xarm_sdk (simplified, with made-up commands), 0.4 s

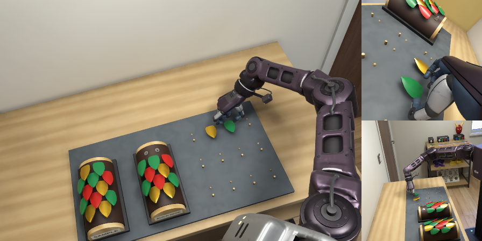R 475 -350 27, -13 9 -99, 43 90 3, 26, tips 13 12 91, 13 66 91, 5 36 62, -8 34 56, -17 32 50. Base. Camera 70 112 961, 46 -32 -83, -66 -75 -8
arm.set_servo_cartesian([475.2, -349.6, 27.2, 178.4, -9.3, 155.1])
arm.set_gripper_position(276)
arm.move_thumb(13.3, 12.5, 90.9)
arm.move_index(13.2, 66.1, 91.3)
arm.move_middle(5.4, 36.3, 62.1)
arm.move_ring(-8.1, 34.2, 55.6)
arm.move_little(-17.5, 32.5, 50.0)
base.move(0.0, 0.0, 0.0)

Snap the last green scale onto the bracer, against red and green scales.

arm.set_servo_cartesian([475.4, -349.9, 12.4, 178.7, -9.0, 155.0])
arm.set_gripper_position(279)
arm.move_thumb(13.8, 13.1, 90.5)
arm.move_index(13.1, 66.2, 91.2)
arm.move_middle(5.4, 36.3, 62.2)
arm.move_ring(-8.1, 34.3, 55.0)
arm.move_little(-17.3, 32.4, 50.0)
